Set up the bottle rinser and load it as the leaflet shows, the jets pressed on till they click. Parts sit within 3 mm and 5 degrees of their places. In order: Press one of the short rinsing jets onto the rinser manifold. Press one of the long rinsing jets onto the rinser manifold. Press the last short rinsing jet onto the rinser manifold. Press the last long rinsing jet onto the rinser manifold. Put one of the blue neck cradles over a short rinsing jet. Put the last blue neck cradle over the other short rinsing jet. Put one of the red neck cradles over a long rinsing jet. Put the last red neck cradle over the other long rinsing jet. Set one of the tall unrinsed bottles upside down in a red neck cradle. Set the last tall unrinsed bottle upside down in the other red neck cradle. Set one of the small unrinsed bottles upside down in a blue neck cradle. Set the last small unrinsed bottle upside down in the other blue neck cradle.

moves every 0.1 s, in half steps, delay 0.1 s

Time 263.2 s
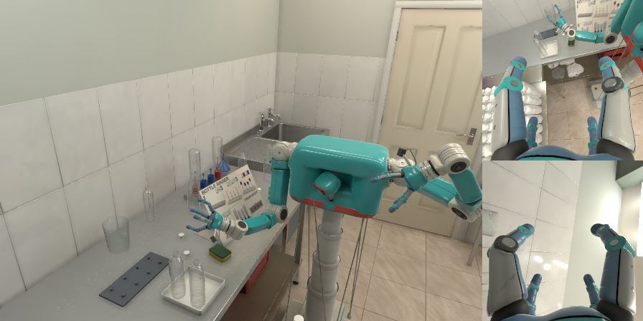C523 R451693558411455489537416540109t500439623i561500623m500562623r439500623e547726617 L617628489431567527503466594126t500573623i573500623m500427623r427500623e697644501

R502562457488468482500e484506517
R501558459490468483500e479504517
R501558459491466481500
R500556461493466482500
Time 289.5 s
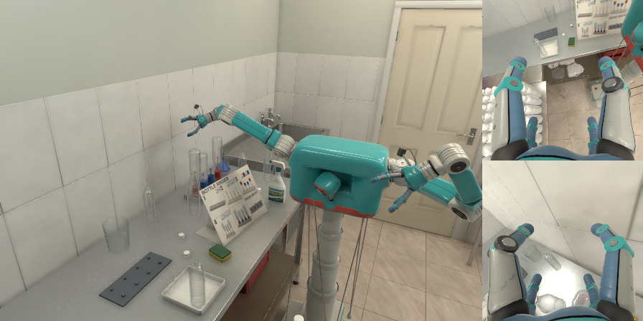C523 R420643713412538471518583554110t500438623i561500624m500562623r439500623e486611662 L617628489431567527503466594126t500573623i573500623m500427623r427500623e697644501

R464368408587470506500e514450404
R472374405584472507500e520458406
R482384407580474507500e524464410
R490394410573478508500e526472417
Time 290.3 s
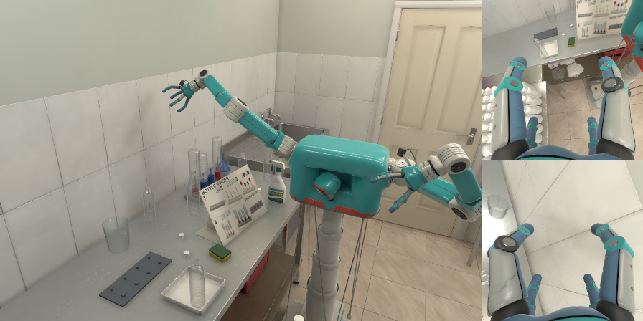C523 R411597676416554494485488598110t500438623i561500624m500562623r439500623e494595625 L617628489431567527503466594126t500573623i573500623m500427623r427500623e697644501

R504466471523494503500e511496476
R501482487510496502500
hold
R501498503
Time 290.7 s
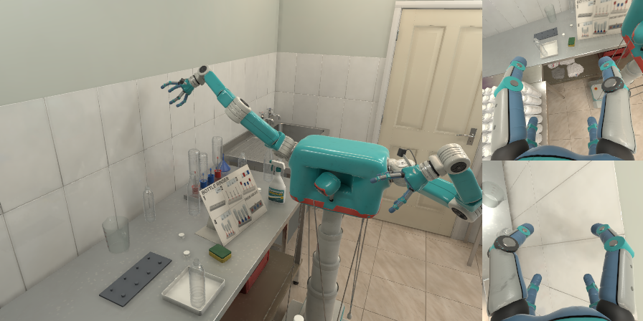C523 R412591671415553499481473594110t500438623i561500624m500562623r439500623e496594620 L617628489431567527503466594126t500573623i573500623m500427623r427500623e697644501

hold
hold
hold
hold
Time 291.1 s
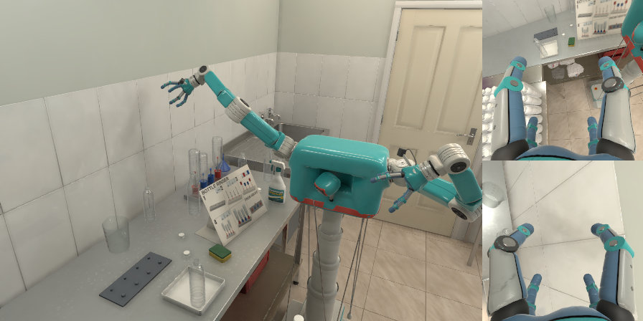C523 R412591671415553498481473594110t500438623i561500624m500562623r439500623e496594620 L617628489431567527503466594126t500573623i573500623m500427623r427500623e697644501

hold
hold
hold
hold
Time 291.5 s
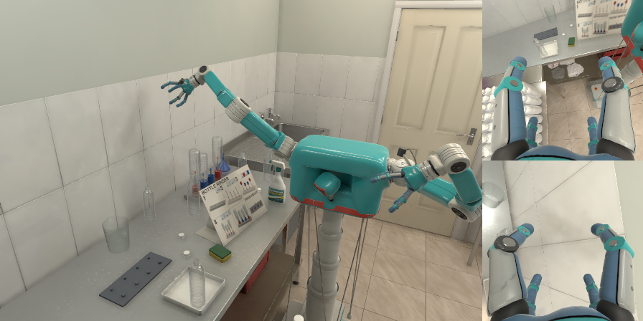C523 R412591671415553498481473594110t500438623i561500624m500562623r439500623e496594620 L617628489431567527503466594126t500573623i573500623m500427623r427500623e697644501

hold
hold
hold
hold
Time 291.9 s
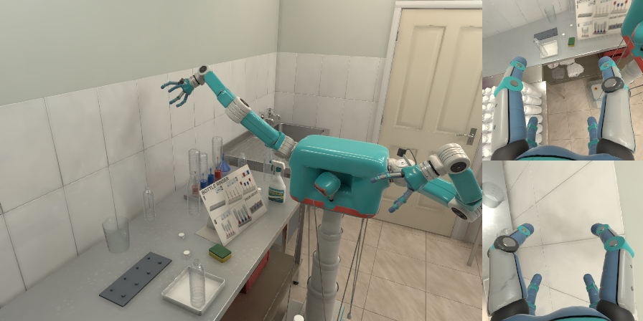C523 R412591671415553498481473594110t500438623i561500624m500562623r439500623e496594620 L617628489431567527503466594126t500573623i573500623m500427623r427500623e697644501

R501504503e492514499 L501504503
R501518503e483538499 L502516501e500520500
R499536502e478560499 L500532500e500536500
R498548499e479570497 L500546500e500548500
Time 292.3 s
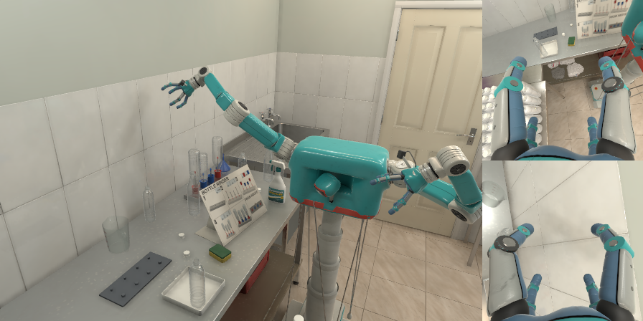C523 R412593671415553498481473595110t500438623i561500624m500562623r439500623e495597619 L618629489431567527503466594126t500573623i573500623m500427623r427500623e697646501

R500552500e479572497 L499552502e503552499
R502546501e482566501 L501546503e501550498
R501542503e486558502 L501540503e501546498
R501538503e489554504 L501536503e500542500
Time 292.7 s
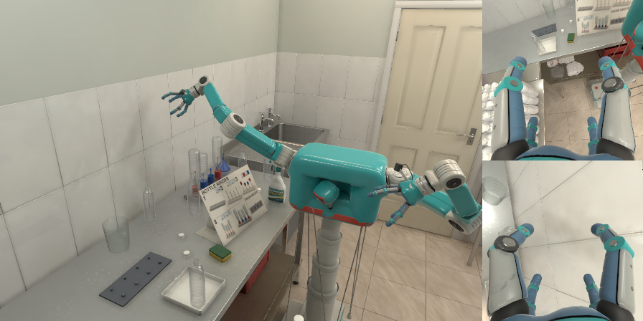C523 R412605671415553498482473594110t500438623i561500624m500562623r439500623e491612619 L617641489431567527503465594126t500573623i573500623m500427623r427500623e698656501

R501538503e489556506 L502536501e498542499
R501530503499500497500e489552510 L502528501e496538498
R501516503e491536511 L501514503e496522498
R501504503500500500500e495518507
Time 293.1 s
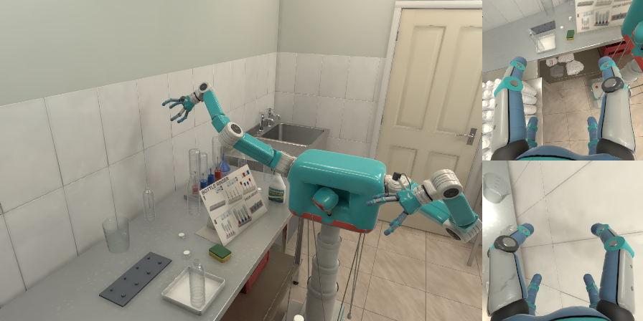C523 R412612671415553498481473595110t500438623i561500624m500562623r439500623e488624620 L618648489431567527503465594126t500573623i573500623m500427623r427500623e697665501

R501498503
hold
hold
hold
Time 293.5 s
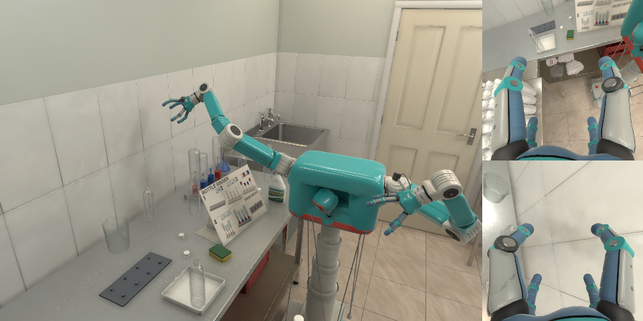C523 R412612671415553498481473595110t500438623i561500624m500562623r439500623e487626621 L618649489431567527503466594126t500573623i573500623m500427623r427500623e697666501

hold
hold
hold
hold
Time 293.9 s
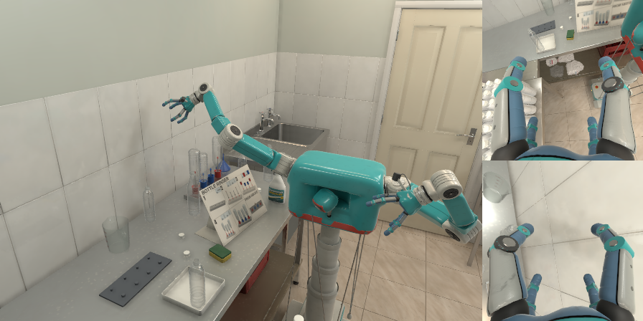C523 R412612671415553498481473595110t500438623i561500624m500562623r439500623e487626621 L618649489431567527503466594126t500573623i573500623m500427623r427500623e697666501

hold
hold
hold
hold
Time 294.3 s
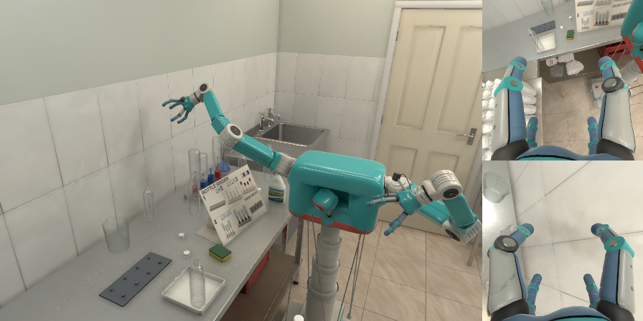C523 R412612671415553498481473595110t500438623i561500624m500562623r439500623e487626621 L618649489431567527503466594126t500573623i573500623m500427623r427500623e697666501

hold
hold
hold
R504486495501494503500
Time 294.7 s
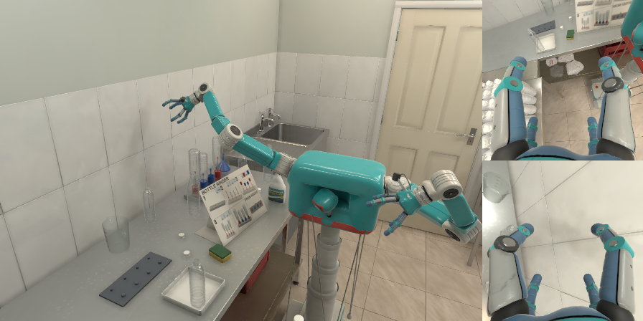C523 R412612671415553498481473595110t500438623i561500624m500562623r439500623e487626621 L618649489431567527503466594126t500573623i573500623m500427623r427500623e697666501

R506476485502484505500
R513476466503476508500
R520484445505470509500
R523498427506466511500
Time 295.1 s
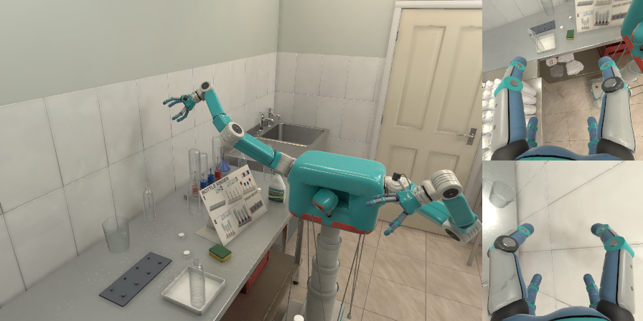C523 R413609665414550488471470591110t500438623i561500624m500562623r439500623e489624621 L618649490431567527503466594126t500573623i573500623m500427623r427500623e697666501

R526508415505464513500
R529518410503464512500
R532524407503464512500e534496432
R531530405502464514500e555478430
